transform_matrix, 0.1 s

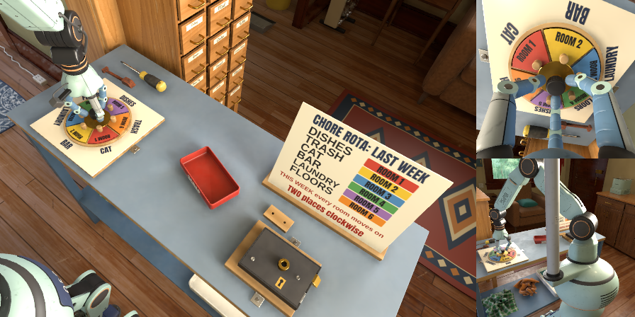R 396 289 54, 0 -1 -100, 21 98 -1, 38, tips 0 -27 147, 23 14 147, -24 13 147. Base. Camera 143 -343 724, 48 29 -83, 62 -78 8
matrix: -0.977 0.211 -0.002 0.396 0.211 0.977 -0.010 0.289 0.000 -0.010 -1.000 0.054; gripper: 0.038; thumb: 0.000 -0.027 0.147; index: 0.023 0.014 0.147; middle: -0.024 0.013 0.147
base: 0.000 0.000 0.000

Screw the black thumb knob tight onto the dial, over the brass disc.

matrix: -0.957 -0.289 0.003 0.396 -0.289 0.957 -0.010 0.288 0.000 -0.010 -1.000 0.054; gripper: 0.037; index: 0.022 0.014 0.147; middle: -0.024 0.014 0.147
